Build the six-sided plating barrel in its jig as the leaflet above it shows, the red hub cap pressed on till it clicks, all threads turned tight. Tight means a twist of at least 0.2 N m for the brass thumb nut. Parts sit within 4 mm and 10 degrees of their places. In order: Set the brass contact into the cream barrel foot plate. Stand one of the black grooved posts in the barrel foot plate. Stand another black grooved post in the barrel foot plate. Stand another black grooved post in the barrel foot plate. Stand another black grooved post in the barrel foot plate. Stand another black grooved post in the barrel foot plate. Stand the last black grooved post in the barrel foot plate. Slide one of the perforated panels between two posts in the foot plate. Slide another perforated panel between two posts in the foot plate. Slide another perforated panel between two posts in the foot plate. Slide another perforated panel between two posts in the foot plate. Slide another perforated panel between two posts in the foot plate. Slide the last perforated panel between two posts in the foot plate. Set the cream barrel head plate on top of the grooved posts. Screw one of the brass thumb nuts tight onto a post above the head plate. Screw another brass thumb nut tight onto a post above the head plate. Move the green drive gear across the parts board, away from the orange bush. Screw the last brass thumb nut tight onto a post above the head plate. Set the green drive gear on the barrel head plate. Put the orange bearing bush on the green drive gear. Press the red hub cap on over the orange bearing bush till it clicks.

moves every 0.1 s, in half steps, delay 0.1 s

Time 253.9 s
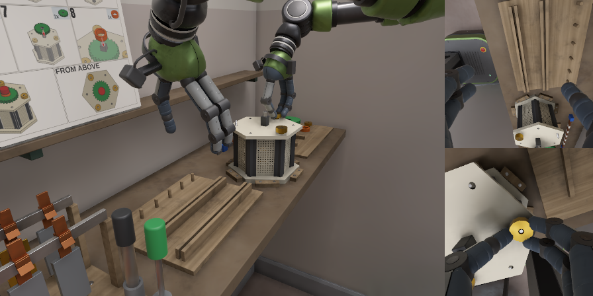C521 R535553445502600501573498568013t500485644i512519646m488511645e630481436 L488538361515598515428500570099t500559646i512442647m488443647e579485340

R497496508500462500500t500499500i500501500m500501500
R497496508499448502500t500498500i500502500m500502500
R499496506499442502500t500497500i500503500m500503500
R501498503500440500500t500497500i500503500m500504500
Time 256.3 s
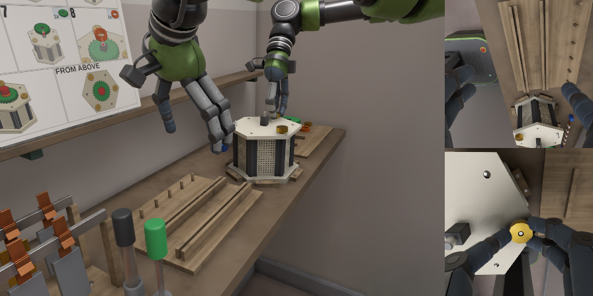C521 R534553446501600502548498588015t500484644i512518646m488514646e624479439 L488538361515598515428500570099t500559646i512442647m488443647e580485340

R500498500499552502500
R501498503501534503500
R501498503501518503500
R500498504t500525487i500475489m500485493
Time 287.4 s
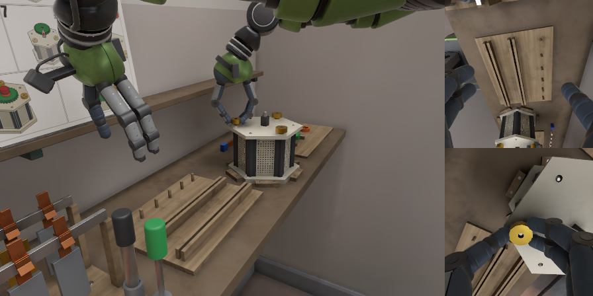C521 R507553433503600500599497514019t500481645i512518646m488518646e608483427 L463538357515598515428500570099t500559646i512442647m488443647e554485336

R501496498500396500500t500497500i500503500m500504500
R502498497500376500500m500503500
R502498497499364502500t500498500i500501500
R504498498499358502500t500498500
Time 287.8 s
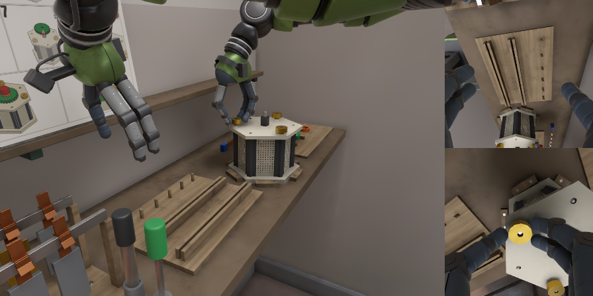C521 R508552433503600502579496561025t500478645i512521646m488521646e604481429 L463538357515598515428500570099t500559646i512442647m488443647e554485335

R504496498497356501500i500501501
R506496499497356501500
R507496500498356499500
R506498501498358499500m500501500
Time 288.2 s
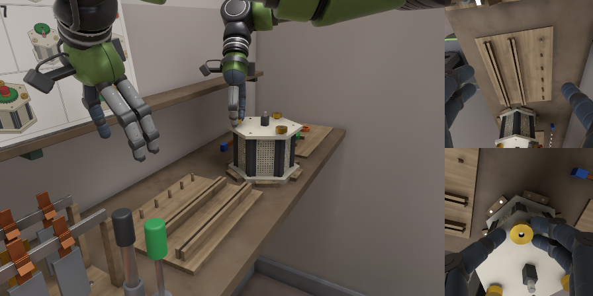C521 R508552432499600503494497600028t500477646i512522647m488522646e588474433 L463538357515598515428500570099t500559646i512442647m488443647e554485335

R506498501500358500500
R507498504501358498500
R508496503501356498500
R505496503501356498500
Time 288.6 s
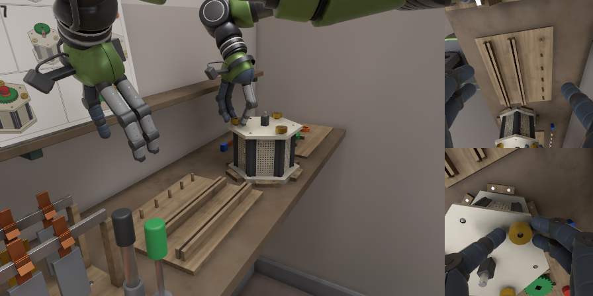C521 R508553433497600502428496569029t500477646i512522647m488523646e579468433 L463538357515598515428500570099t500559646i512442647m488443647e554485335

R505496503499356497500
R503498502501356498500
R504498505501358498500
R502498504500358500500
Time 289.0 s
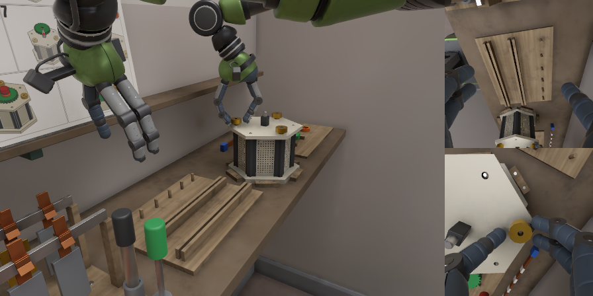C521 R509552433497600499401497490029t500477646i512522647m488523646e573464428 L463538357515598515428500570099t500559646i512442647m488443647e554485335

R502498504500356500500
R502498504500356500500
R501498503502356501500
R501498503502356501500
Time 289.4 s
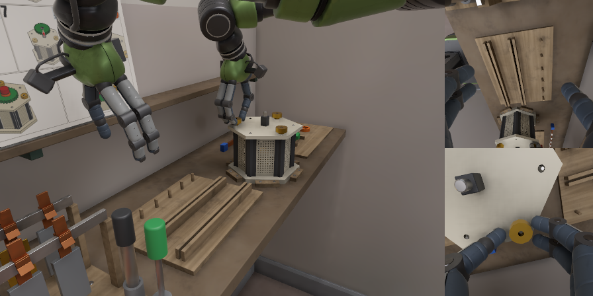C521 R508552434498600497443496418029t500477646i512522647m488523646e582470424 L463538357515598515428500570099t500559646i512442647m488443647e554485335

R500498500502356501500
R500498500502358501500
R500498500501358503500
R500500500501362503500
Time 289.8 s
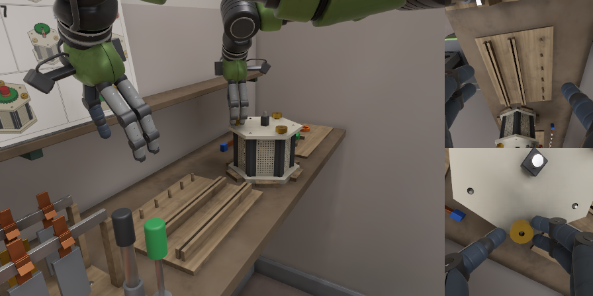C521 R508552434502600497526496403029t500477646i512522647m488523646e596478423 L463538357515598515428500570099t500559646i512442647m488443647e554485336

R501500498501366503500
R502500497501378503500
R503500499501396503500
R503498499501428503500
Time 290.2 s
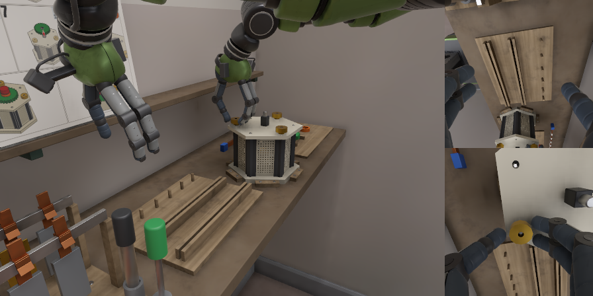C521 R507553433504600499591496459029t500477646i512522647m488523646e608482426 L463538357515598515428500570099t500559646i512442647m488443647e554485336

R502498501499460502500
hold
hold
hold
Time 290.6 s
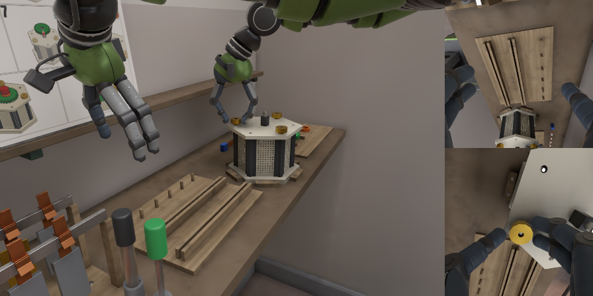C521 R507552433503600500598497483029t500477646i512522647m488523646e609483426 L463538357515598515428500570099t500559646i512442647m488443647e554485336

Rt500501500i500499500
R504500500500502500500t500505500i500495500m500496500
R504500500500504500500
R504500500500508500500t500505500i500495500m500496500
R504498500500512500500t500505500i500495500m500496500
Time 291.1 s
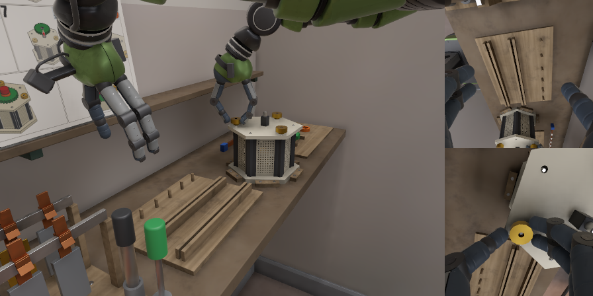C521 R507553433503600499598497482021t500480646i512519647m488520646e609483426 L463538357515598515428500570099t500559646i512442647m488443647e554485336

R503498502500520500500t500501500i500497500m500496500
R503498502500532500500t500506498i500495498m500496499
R503500502500562500500t500518492i500487495m500488496
R501498503500592500500t500525487i500482492m500481492
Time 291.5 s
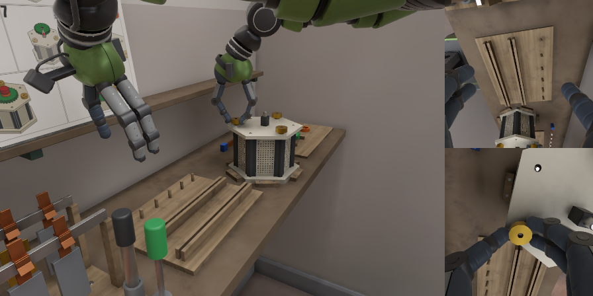C521 R508552434503600499596497471019t500481646i512516647m488519647e609483426 L463538357515598515428500570099t500559646i512442647m488443647e554485336

R502498504500620500500t500522489i500485493m500483493
R502498504502634501500t500523489i500483493m500481492
R505498503502642501500t500520491i500485494m500483493
R505498503503646499500t500522489i500483493m500481492
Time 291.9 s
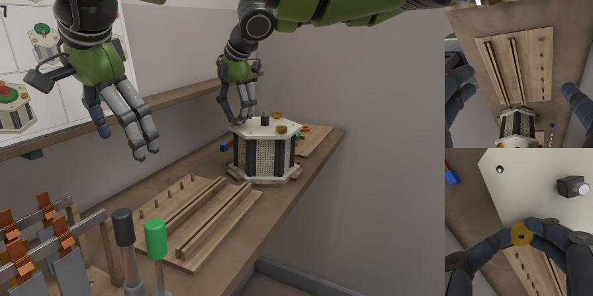C521 R508553434502600496551496414015t500484644i512515646m488518646e600480423 L463538357515598515428500570099t500559646i512442647m488443647e554485336

R505498503503646499500t500525487i500481491m500479490
R505498503503646499500t500526486i500479491m500477490
R504498500501646498500
R504498500501646498500
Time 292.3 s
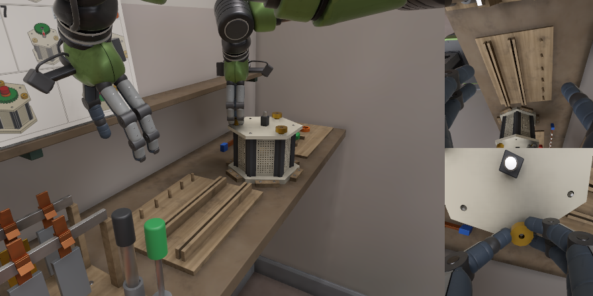C521 R508553434499600497467497406014t500485644i512515646m488518646e585472423 L463538356515598515428500570099t500559646i512442647m488443647e554485335

R504498500500646500500
R506496499500646500500
R506496499498646499500
R503496499498646499500
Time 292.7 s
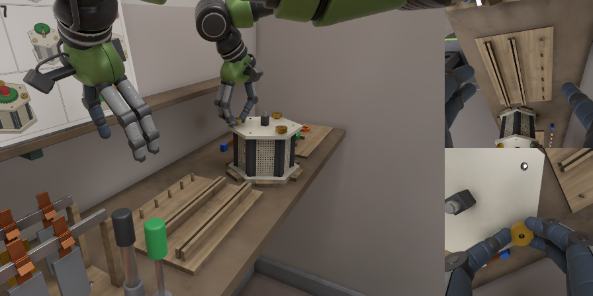C521 R509553433496600500407497464014t500485644i512515646m488517646e575465427 L463538356515598515428500570099t500559646i512442647m488443647e554485335

R503498499498646499500
R503498499498646499500
R501498498497648501500
R501498498497648501500
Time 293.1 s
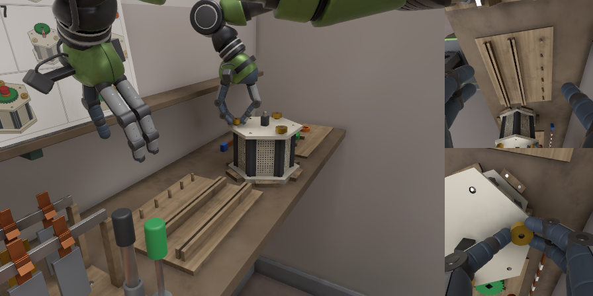C521 R509553433497600503408497538014t500485644i512515646m488517646e574465431 L463538356515598515428500570099t500559646i512442647m488443647e554485335

R500498500496648502500
R500498500496648502500
R500496500496648502500
R500496500496648502500
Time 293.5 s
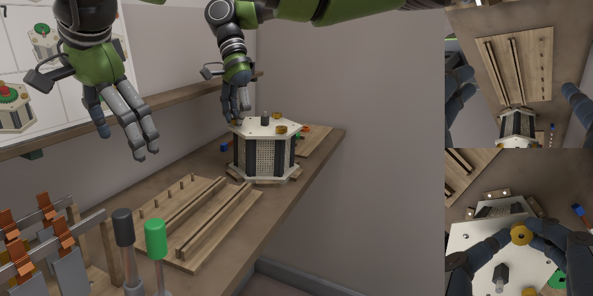C521 R508553432500600504470496595014t500485644i512515646m488517646e585472433 L463538357515598515428500570099t500559646i512442647m488443647e554485335

R499496502498646503500
R501498503498646503500
R501498503498644503500
R502498504500640504500
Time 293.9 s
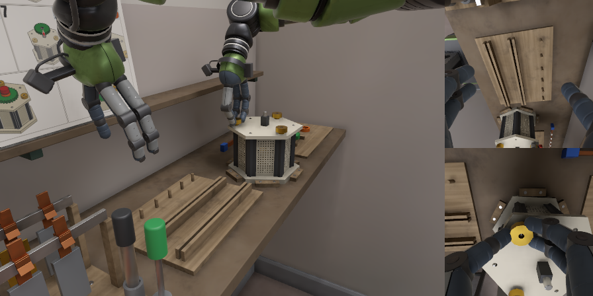C521 R507553433503600503554496584014t500485644i512515646m488517646e599479431 L463538357515598515428500570099t500559646i512442647m488443647e554485336

R502498504500626504500
R505498503500608504500
R503498502500578504500
R504498500500544504500
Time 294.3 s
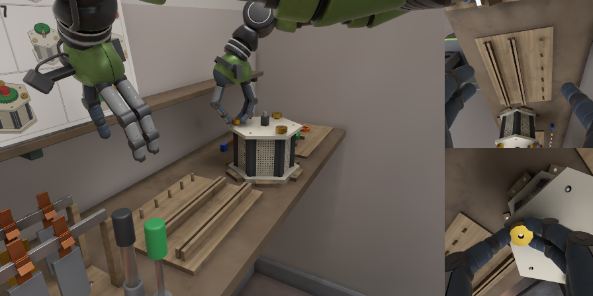C521 R507553433504600501597496523014t500484644i512514646m488517646e608482428 L463538357515598515428500570099t500559646i512442647m488443647e554485336

hold
hold
hold
hold
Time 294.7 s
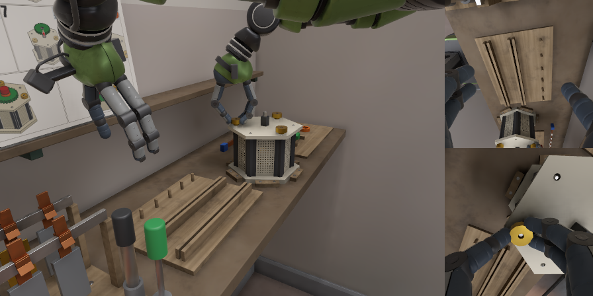C521 R507553433503600500600497503014t500484644i512514646m488517646e609483427 L463538357515598515428500570099t500559646i512442647m488443647e554485336

R504496500500494500500t500514495i500489496m500489496
R503496499500486500500t500499500i500499500m500499500
R503496499499470502500t500499500i500501500m500501500
R501496498499452502500t500498500i500503500m500503500
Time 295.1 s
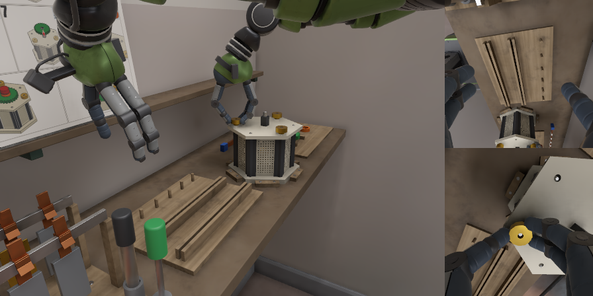C521 R508553433503600500600496508017t500482645i512515646m488518646e609483427 L463538357515598515428500570099t500559646i512442647m488443647e554485336

R501496498500422500500t500498500i500504500m500504500
R500496496500396500500
R502498497499374502500t500499499m500501500
R502498497499364502500
